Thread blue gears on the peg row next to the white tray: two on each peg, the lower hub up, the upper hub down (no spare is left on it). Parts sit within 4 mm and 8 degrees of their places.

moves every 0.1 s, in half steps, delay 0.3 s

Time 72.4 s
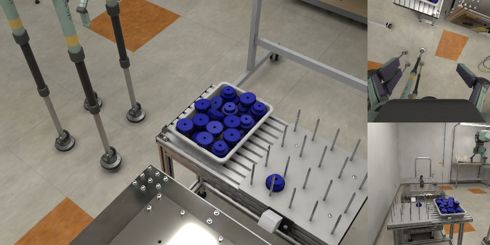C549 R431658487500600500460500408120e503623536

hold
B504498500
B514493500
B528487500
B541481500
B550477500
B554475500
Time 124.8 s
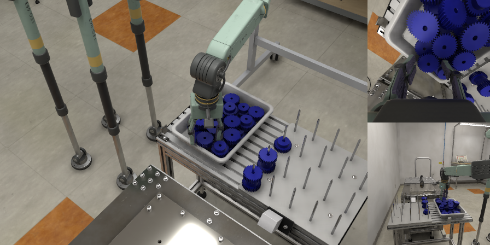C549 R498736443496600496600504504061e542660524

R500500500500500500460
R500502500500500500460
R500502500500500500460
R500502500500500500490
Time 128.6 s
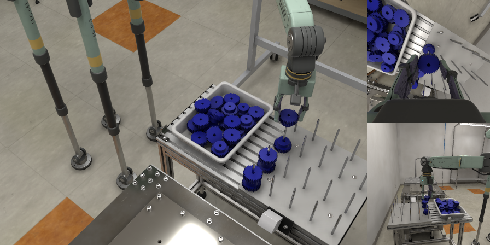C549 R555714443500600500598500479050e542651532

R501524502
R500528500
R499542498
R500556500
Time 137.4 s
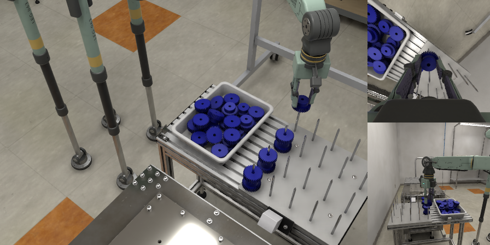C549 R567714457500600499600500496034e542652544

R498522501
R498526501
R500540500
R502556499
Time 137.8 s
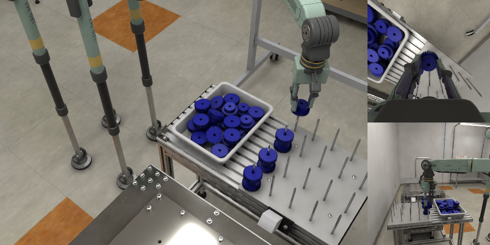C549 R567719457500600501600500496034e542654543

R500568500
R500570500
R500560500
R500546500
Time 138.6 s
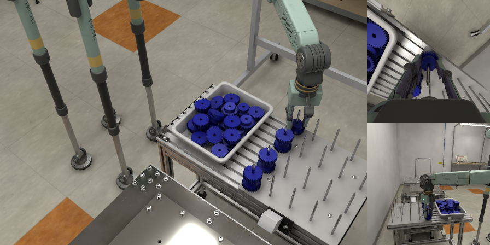C549 R567741457499600501600501495034e542664542

hold
R500500500
R500500500500500500511
hold
hold
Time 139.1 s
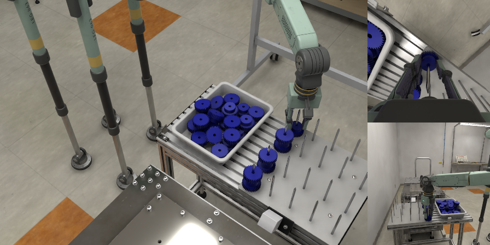C549 R567742457500600500600500495034e542665542

hold
R500498500
R500486500
R500466500
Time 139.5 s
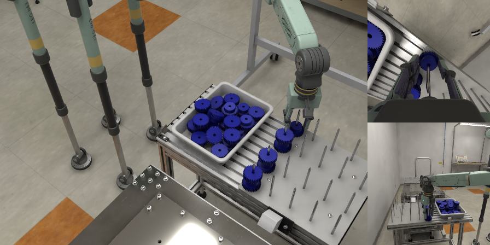C549 R567742457500600500600500495045e542665542

R500438500
R497416499e500466506
R484408497500494500500
R466420492500488500500
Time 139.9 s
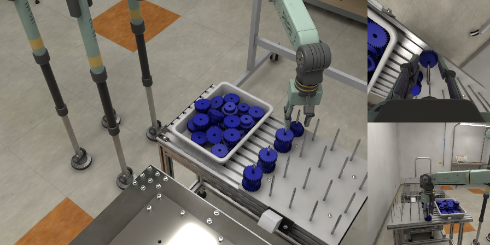C549 R567735457500600500600500496045e542661543

R438456484500476500500
R413488477500466500516
R400508475501462502500
R397510474501462502500
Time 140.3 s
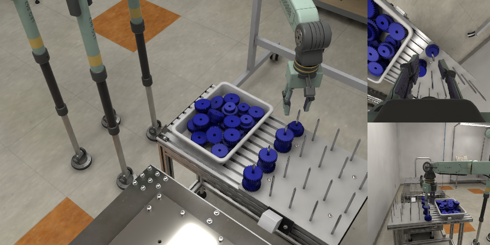C549 R560719455500600500600500505045e542654544

R397510474500462500500
R400510475500464500500
R405510478501466502500
R414510479501468502500
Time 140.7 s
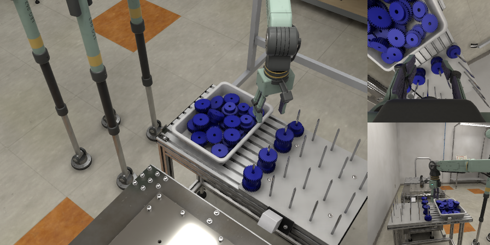C549 R539721450501600500595499532061e543653540

R436506485500474500500
R458504488498484501500
R477502495499490503500
R489502497
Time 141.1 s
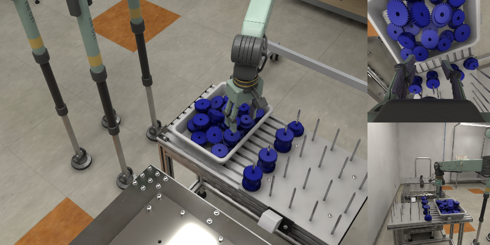C549 R521723446501600500585499553061e543653533

hold
R497500499500500500500
hold
hold
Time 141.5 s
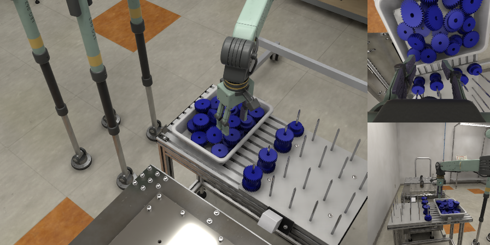C549 R518723445500600500583500556061e543654532

hold
R501516502
R500536500
R500550500
R500552500
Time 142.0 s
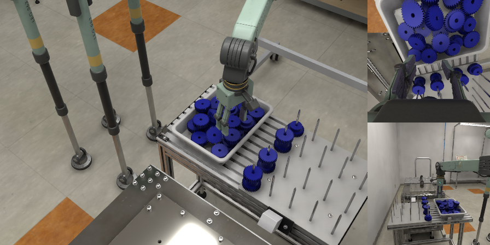C549 R518723445500600500583500556061e543654532

R500544500
R500530500
R500514500
hold
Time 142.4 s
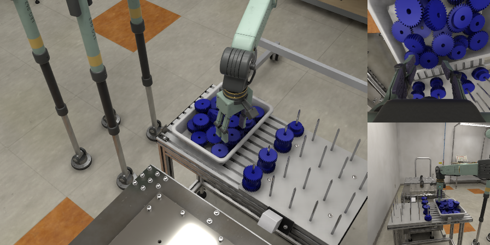C549 R518733445500600500583500556061e543659531

hold
R500500500500500500460
R500500500500500500460
R500502500500500500460
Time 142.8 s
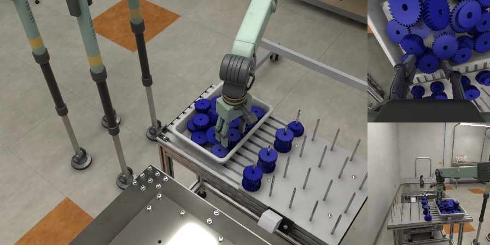C549 R518736445500600500583500556061e543660531

R500502500500500500460
R500502500500500500490
R500502500500500500490
R500502500500500500490
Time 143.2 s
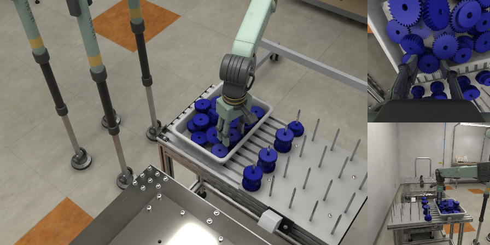C549 R518736445500600500583500556050e543660531

hold
hold
hold
R499488498
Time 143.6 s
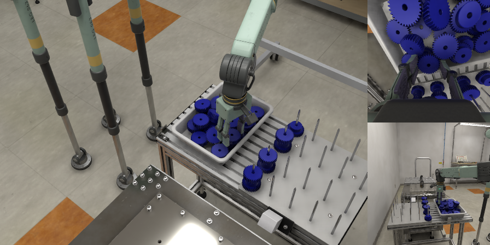C549 R518736445500600500583500556050e543660531

R501472496
R501446497
R504426499500502500500
R518416505500506500500
R539422511502512499500e498468520
R567444519502520499500
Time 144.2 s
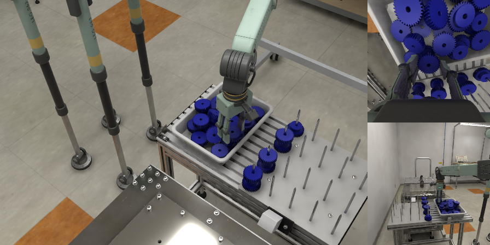C549 R518728445500600500583500556050e543654531

R587472523500526500500
R598490525500530500500
R603498526500532500500
R605502526500532500500
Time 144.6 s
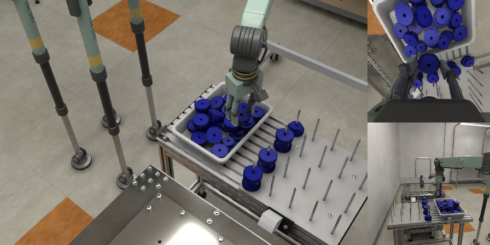C549 R528714447500600500588500547050e542650538

R600502525499530498500
R596502526499528498500
R585502523499526498500
R562502516501520497500
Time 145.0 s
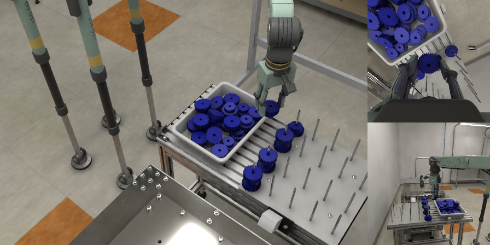C549 R549714453499600500597501526050e542651543

R538500509501512497500
R522498503499506498500
R511500503500504500500
hold
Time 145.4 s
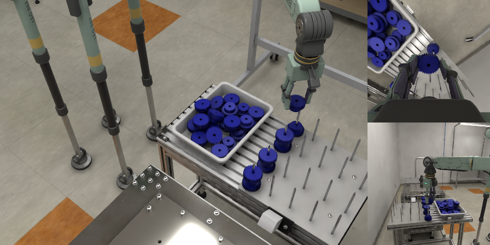C549 R565714457500600500600500509050e542652544

R500500500500500500500
hold
hold
hold
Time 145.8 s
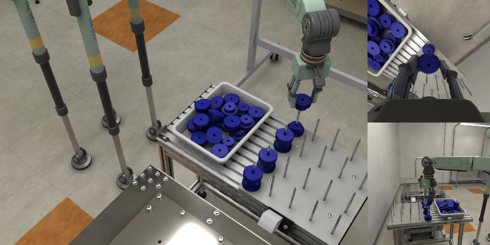C549 R567714457500600500600500507050e542652544

R500508500
R501518502
R501524502
R500522500
R500522500
